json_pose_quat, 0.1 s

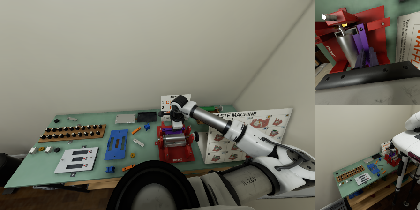R 575 -132 80, 0 1 -100, 100 0 0, 13. Base. Camera 249 -6 656, 68 -5 -73, -8 -100 0
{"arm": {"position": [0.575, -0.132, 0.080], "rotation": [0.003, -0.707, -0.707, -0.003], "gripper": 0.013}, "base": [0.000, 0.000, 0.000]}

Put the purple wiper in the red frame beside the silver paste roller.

{"arm": {"position": [0.575, -0.132, 0.075], "gripper": 0.007}}
